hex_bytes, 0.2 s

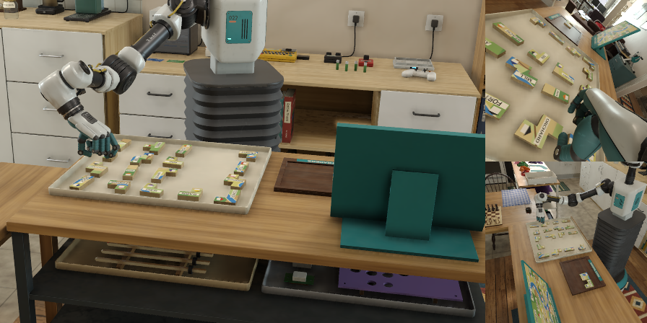R -374 655 1737, 1 100 0, 97 -1 -25, 23, tips 16 20 107, 17 73 107, 6 44 74, -10 40 66, -21 39 60. Base. Camera 708, 1 35 94, 100 -3 0

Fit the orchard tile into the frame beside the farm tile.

800800800800800800C16800800800800800800800800800800800800800800800800800800
